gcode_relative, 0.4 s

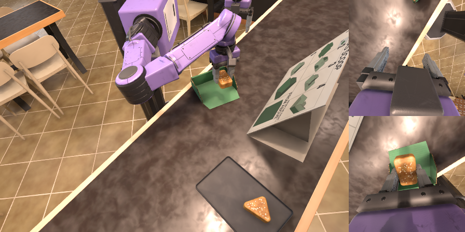R 387 -296 110, 0 -1 -100, -89 -46 0, 48. L 424 -41 172, 0 0 -100, -96 27 0, 94. Base. Camera 390 -897 647, -23 58 -78, 97 19 -15

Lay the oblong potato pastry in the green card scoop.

T1 G91 G1 X-1.5 Y26.8 Z-22.6 A0.0 B0.0 C1.3 S43.9
